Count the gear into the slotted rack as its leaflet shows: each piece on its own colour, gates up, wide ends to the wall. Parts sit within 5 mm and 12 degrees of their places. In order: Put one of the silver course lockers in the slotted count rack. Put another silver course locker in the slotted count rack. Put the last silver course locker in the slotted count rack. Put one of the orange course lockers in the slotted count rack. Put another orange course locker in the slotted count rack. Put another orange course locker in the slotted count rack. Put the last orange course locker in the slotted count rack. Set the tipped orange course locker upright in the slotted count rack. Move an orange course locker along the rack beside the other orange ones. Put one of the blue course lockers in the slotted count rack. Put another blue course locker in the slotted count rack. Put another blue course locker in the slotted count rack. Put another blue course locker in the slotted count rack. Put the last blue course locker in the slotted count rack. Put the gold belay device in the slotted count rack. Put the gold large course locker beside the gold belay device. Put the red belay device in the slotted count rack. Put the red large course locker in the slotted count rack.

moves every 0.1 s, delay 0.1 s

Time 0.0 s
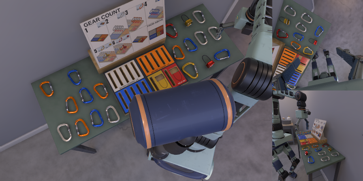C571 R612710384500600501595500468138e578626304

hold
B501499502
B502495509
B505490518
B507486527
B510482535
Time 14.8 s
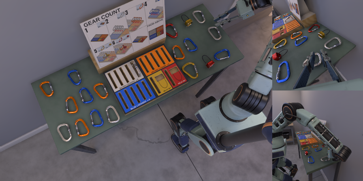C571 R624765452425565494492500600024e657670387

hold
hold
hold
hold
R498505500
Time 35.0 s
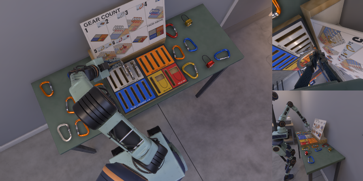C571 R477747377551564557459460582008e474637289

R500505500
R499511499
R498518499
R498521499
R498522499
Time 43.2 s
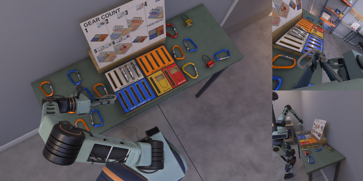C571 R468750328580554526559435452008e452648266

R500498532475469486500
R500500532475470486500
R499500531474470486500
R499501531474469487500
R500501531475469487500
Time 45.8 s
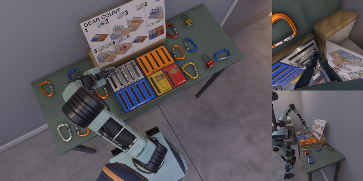C571 R468765373545568557459458581008e464645291

R500504500
hold
hold
hold
R499500501500500500511
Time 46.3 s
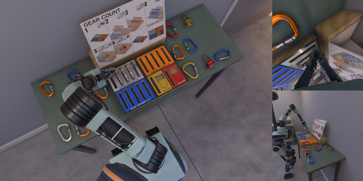C571 R468767373545568557459459581008e463646292

hold
hold
hold
R500500499
R496497497
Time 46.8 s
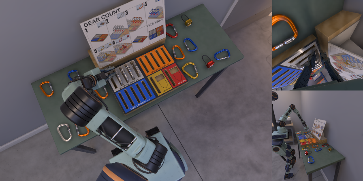C571 R468767373545568557459459581019e462646292

R491493495500500500505
R487491492
R486490488
R494490481499500501500
R502492473498500503500
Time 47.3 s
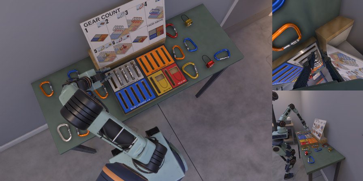C571 R462762368545569557459459581024e463644289

R497494463495499509500
R484497456490499516500
R473500452486499522500
R464503451483499525500
R456504452481498528500
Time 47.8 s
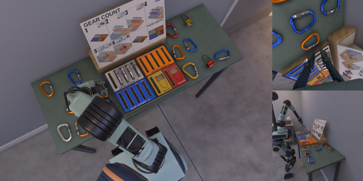C571 R455761346522586545468462587024e479632280

R453504455481498529500
R457503462483499526500
R462503469485499522500
R464503471487498521500
R470503476489498519500
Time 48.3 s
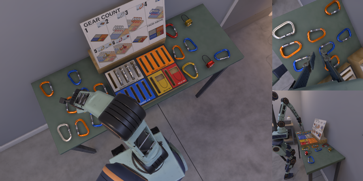C571 R432763324478596518480478595024e493627280

R474503479489499517500
R474503481490499515500
R473503479490499516500
R469503475488499519500
R468503475488499520500
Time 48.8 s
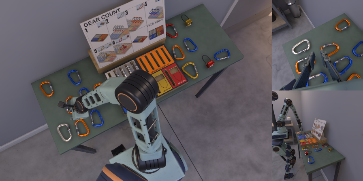C571 R418765312450587500482489598024e502632298

R471503479490499518500e529553571
R478503484492499514500
R487504491495499509500
R493505496497500505500
hold
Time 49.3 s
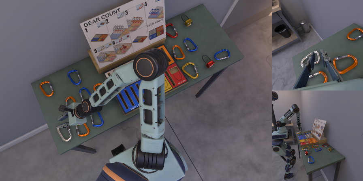C571 R407767303431572488482499598024e514654329

R500501500
hold
hold
R499505500500499500500
R499511500
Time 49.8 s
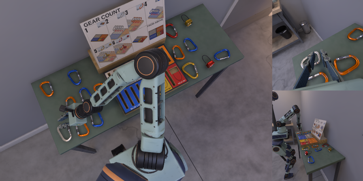C571 R406768302431571488482500598024e514657331

R499516500499499501500
R499517500
R500515501
R500510500
R500505500
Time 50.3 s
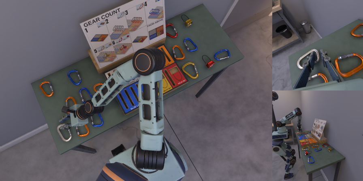C571 R406776302430570486480500598024e513666337

hold
hold
R500500500500500500476
hold
hold
hold
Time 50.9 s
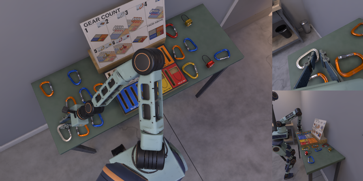C571 R406777303430570486481500598012e512667338

hold
hold
hold
hold
R500494500
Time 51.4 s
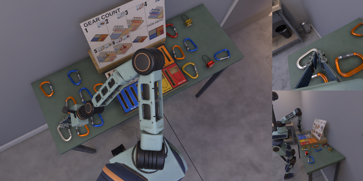C571 R406777303430570486481500598008e512667338

R500485500
R501472500
R500460500
R500448500
R500440499
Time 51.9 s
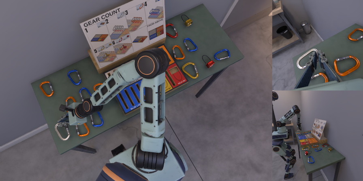C571 R406765303430570486481500598008e516655330

R501437499
R501437498
R501441497e520472448
R501448497500499501500e516479454
R501458498e514488467
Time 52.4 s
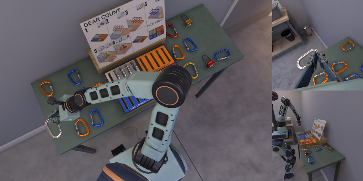C571 R407732301431571487481500598008e527632299

R501466499e512494478
R500476499e509497487
R500485500e505499493
R500493500e503500498
Re501500500
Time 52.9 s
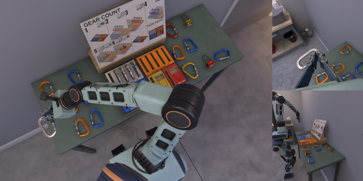C571 R407716300431571486480500598008e532628287

hold
hold
Re503503505
Re506506513
R500499500e508508518
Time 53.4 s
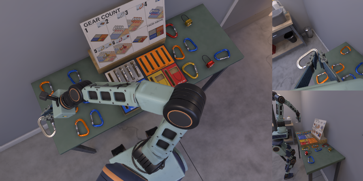C571 R407716300430570486480500598008e532629287

Re508509518
Re507510518
Re507510518
Re506509516
R501498502501500498500e504506509
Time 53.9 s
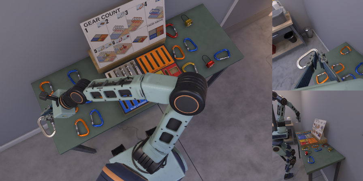C571 R407715300430570486480500598008e537633297

R504498506502501496500
R511503514504501493500
R518509522507501488500
R525516532511501482500
R530523539513501478500
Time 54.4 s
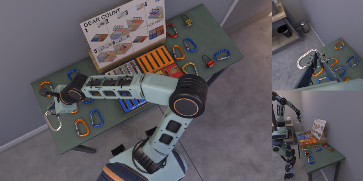C571 R413718308441581493481494598008e536633295

R532527543514502476500
R534528544515502475500
R532525540515502477500e462493486
R529521537514502479500e477502511
R530522539514501479500e481508528
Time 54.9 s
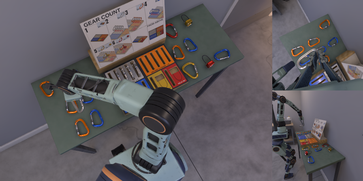C571 R431731330481597517478478595008e518626284

R532526542515501477500e477512534
R534529544515502476500e471516536
R534530545516502475500e467521537
R532528543516501476500e466524536
R528525536514501479500e469525532
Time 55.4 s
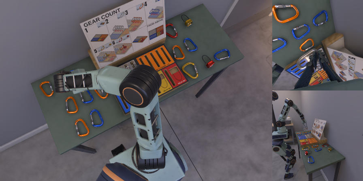C571 R449746354523588542468466588008e505634303

R524523530511501483500
R519520524509500487500
R514516518507500490500
R507512510504500494500
R503508504501500497500
